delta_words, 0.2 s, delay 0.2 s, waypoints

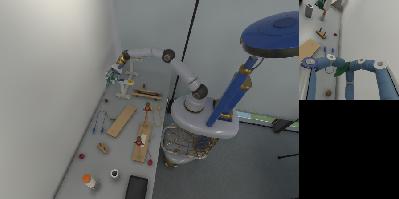R -257 867 839, -49 37 -79, -87 -15 46, 10, tips 0 -19 133, 5 5 132, -10 7 131. Base. Camera 1175, 4 78 62, 100 -5 0

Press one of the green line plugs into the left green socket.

R down 21 away 46 cw 4 tipleft 2 close 10t500505497i498496498m502498499 B500500500
